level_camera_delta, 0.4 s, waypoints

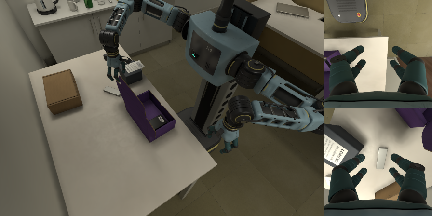R -219 679 719, 1 100 0, -26 0 -97, 54, tips 19 -36 131, 19 35 131, -19 35 131, -19 -35 131. L 253 653 320, 0 100 1, 50 1 -87, 59, tips 18 38 131, 19 -38 131, -19 -38 131, -19 38 131. Base. Camera 1618, 2 80 59, 100 -3 0

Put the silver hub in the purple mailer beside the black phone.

R451502494501515501501t500500500i500500500m500500500r500500500 L500500499500500500501t500500500m500500500r500500500 B500500500
